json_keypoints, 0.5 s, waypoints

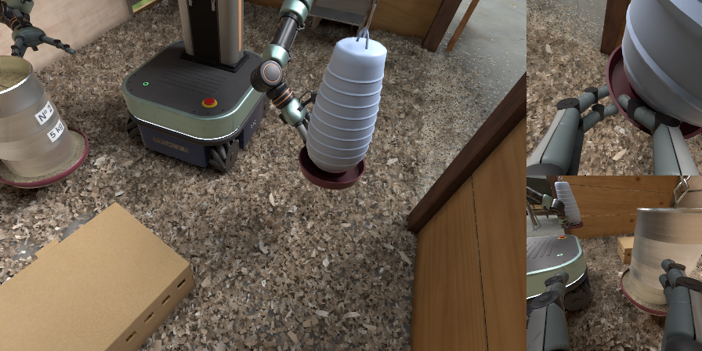R 245 -392 326, 41 89 -19, 91 -41 6, 126, tips 0 -75 146, 12 74 147, -12 74 147. L 172 482 249, 8 76 -64, 97 8 21, 3, tips 0 14 143, 12 -13 148, -12 0 140. Camera 817 533 825, -62 -20 -76, -37 93 6
{"right": {"points": [196.1, -498.6, 349.1, 178.5, -361.9, 322.0, 311.8, -421.2, 330.2], "thumb": [0.0, -74.9, 145.6], "index": [11.5, 73.6, 146.7], "middle": [-11.5, 73.6, 146.7]}, "left": {"points": [163.0, 390.5, 326.1, 183.3, 482.9, 251.4, 160.7, 481.0, 246.6], "thumb": [0.0, 13.8, 142.9], "index": [11.5, -12.8, 148.4], "middle": [-11.5, -0.2, 139.5]}}

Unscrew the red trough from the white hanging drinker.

{"right": {"points": [196.2, -498.6, 349.2, 178.5, -361.9, 322.1, 311.8, -421.1, 330.1]}, "left": {"points": [104.7, 450.6, 325.6, 169.0, 520.1, 251.1, 151.5, 528.8, 246.8], "thumb": [0.0, -2.2, 134.9], "index": [11.5, 0.5, 144.0], "middle": [-11.5, 12.7, 130.6]}}
